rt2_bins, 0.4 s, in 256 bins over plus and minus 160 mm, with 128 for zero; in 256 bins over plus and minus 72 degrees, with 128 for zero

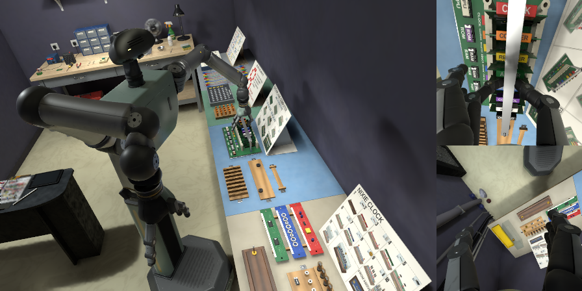R 429 -522 585, 0 0 -100, 0 100 0, 126, tips 0 -75 145, 23 74 147, 0 74 147, -23 74 147. L 254 659 109, -2 -2 -100, 89 46 -3, 15, tips 0 18 144, 23 -78 145, 0 -15 146, -23 -85 142. Base. Camera 789 -895 1188, -35 73 -59, 93 34 -13

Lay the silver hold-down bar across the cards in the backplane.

0 128 128 128 128 128 128 0 128 128 128 128 128 128 128 128 128 128 128 128 128 128 128 128 128 128 216 128 133 129 128 126 127 128 122 129 128 128 129 128 128 128
